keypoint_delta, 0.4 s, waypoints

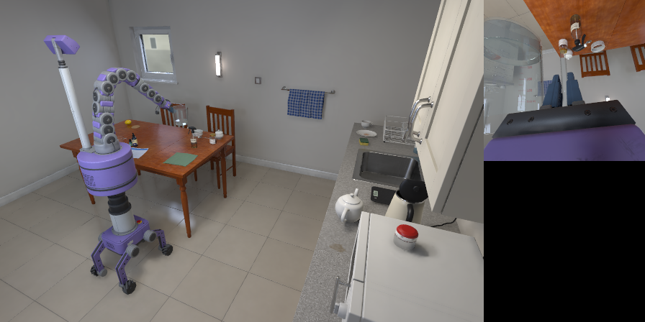R -576 642 2190, 44 69 57, -84 9 54, 14. Base. Camera 1078, -1 45 89, 100 2 0

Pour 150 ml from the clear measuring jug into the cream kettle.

R499499499489501509513498493 B492371486
